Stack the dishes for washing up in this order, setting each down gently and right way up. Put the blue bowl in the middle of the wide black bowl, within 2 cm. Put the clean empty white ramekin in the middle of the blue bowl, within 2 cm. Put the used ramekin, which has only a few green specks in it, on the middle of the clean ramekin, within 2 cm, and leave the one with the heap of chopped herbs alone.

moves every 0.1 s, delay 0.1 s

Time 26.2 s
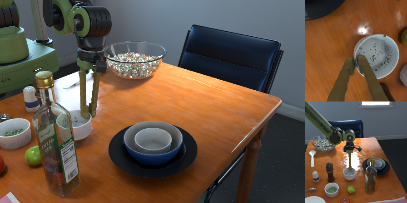C529 R456609436488599489427483434003e388453515

R533469487
R538475485
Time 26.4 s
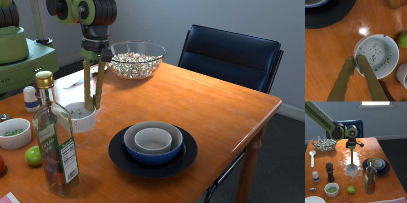C529 R461601434487599489427483434003e387452517

R542482484500500500500
R543486483
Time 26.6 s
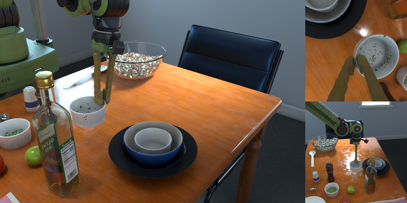C529 R469595431487599489427483434003e390453516

R544490482
R545493483
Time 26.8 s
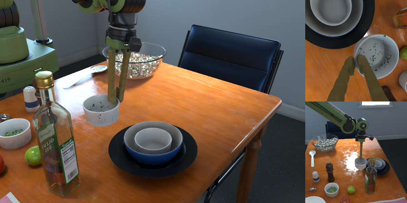C529 R479593427486599490427483434003e395456513

R545498483
R544501483
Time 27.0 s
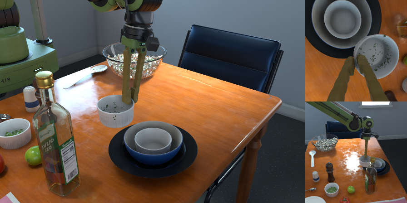C529 R489591423487599490427483434003e400460510

R540505484
R534508487
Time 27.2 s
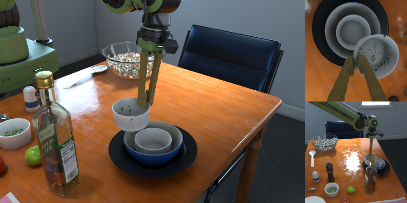C529 R499592419486599490427483434003e407465506

R522510491
R512509495
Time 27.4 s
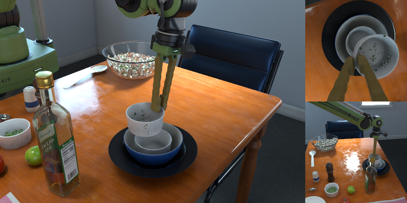C529 R507594416487599490427483434003e412470503

R504505498
hold
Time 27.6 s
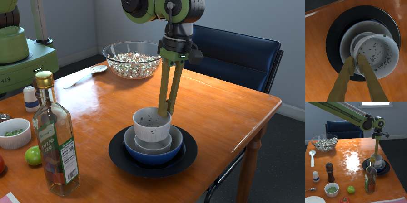C529 R510596415487599490427483434003e415472502

R499498501
R499497501500500501500
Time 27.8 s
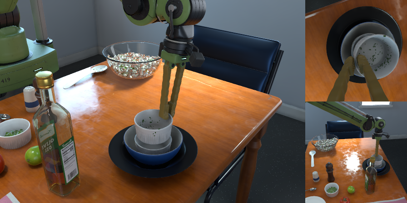C529 R510597415487599489427483434003e415473502

hold
hold
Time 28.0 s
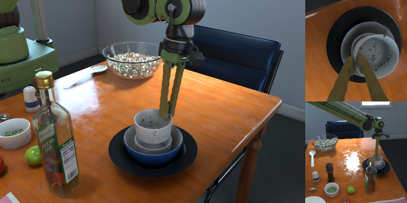C529 R510597415487599489427483434003e415473502

hold
R500501500
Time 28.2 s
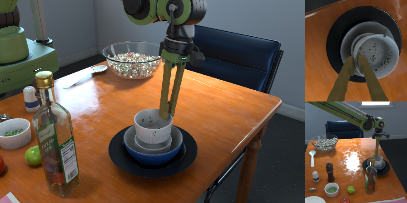C529 R510597415486599490427483434003e415473502

R500503500
R499503500
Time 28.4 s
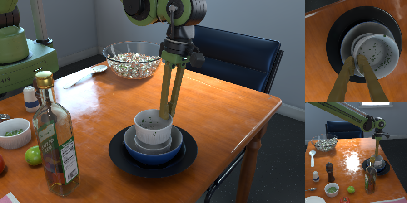C529 R510598415486599490427483434003e415473501

R499503500499500501500
R499504500
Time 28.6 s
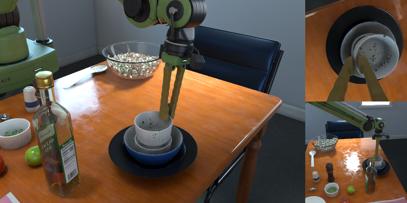C529 R510598415486598489427483434003e416474501

R500504500
R499503500
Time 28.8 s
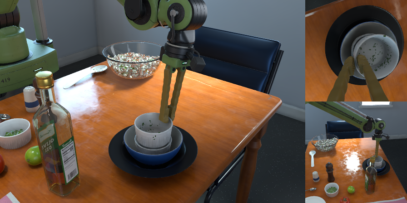C529 R510600415486598489427482434003e416474501

R499503501
R499498501
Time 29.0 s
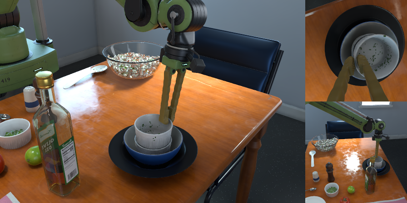C529 R510601415486598489427482434003e417475501

R499498500
hold
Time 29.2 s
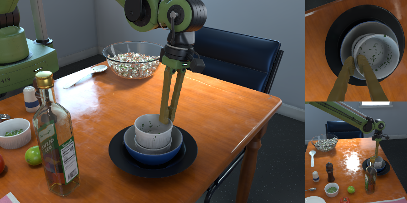C529 R510601415486598489427482434003e417475501

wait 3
R499499500500500500526
hold
R499498500
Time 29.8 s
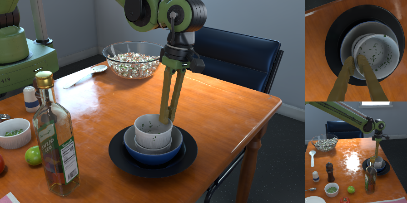C529 R510601415486598489427482434003e417475501

hold
R500498501
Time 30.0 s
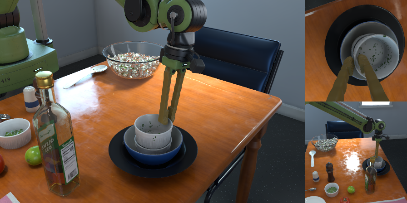C529 R510601414486598489427482434011e417475501

hold
hold
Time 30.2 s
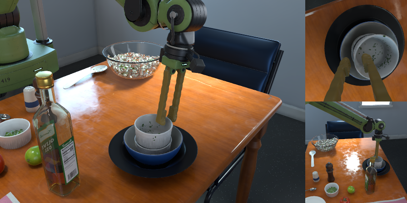C529 R510600414486598489427482434028e417475501

hold
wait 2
R500490501
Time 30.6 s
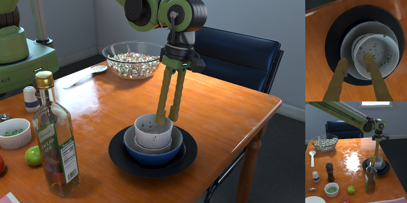C529 R510600415486598489427482434032e417475501

R500481501500500500540
R499470503500500500540
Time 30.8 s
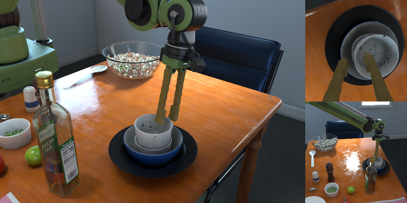C529 R510599415486598489427482434032e416474501

R496462505500500499540
R487457512500500499540
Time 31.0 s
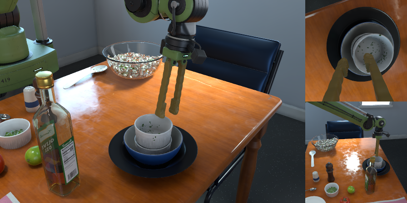C529 R510593415485598489427482434035e415472502

R479458518500500500540
R474465522500500500540
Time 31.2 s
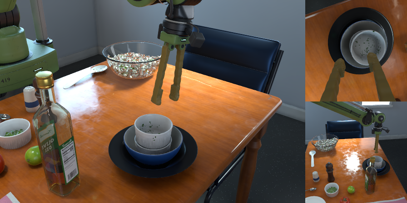C529 R508584417486598489427483434051e410467506

R472473523500500500536
R477483519
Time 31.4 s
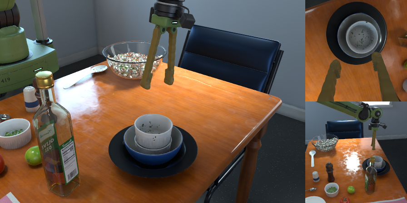C529 R503576422486598489427483434069e404461511

R485490514
R492495507
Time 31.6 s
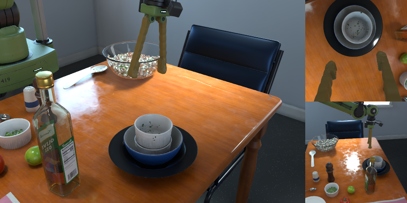C529 R497572427487598489427483434091e397456516

hold
hold
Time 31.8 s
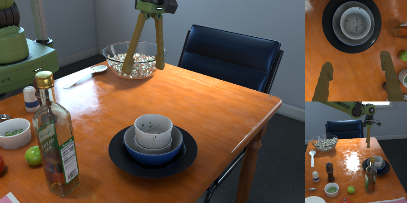C529 R495571428486598489427483434096e397455516

hold
hold
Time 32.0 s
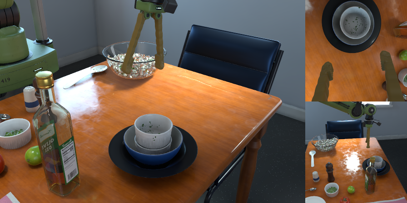C529 R495571428486598489427483434096e397456516

hold
hold
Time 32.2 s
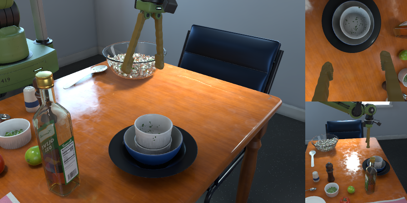C529 R495571428486598489427482434096e397456516

hold
hold
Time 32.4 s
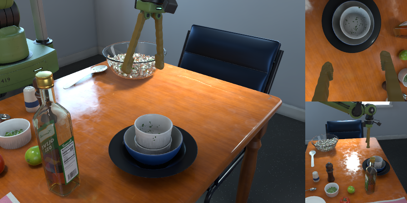C529 R495571428486598489427482434096e397456516

hold
hold
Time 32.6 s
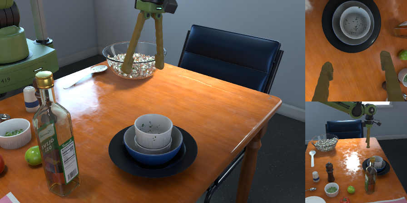C529 R495571428486598489427482434096e397456516

hold
hold
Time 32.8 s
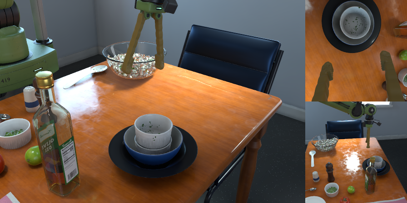C529 R495571428486598489427482434096e397456516

done
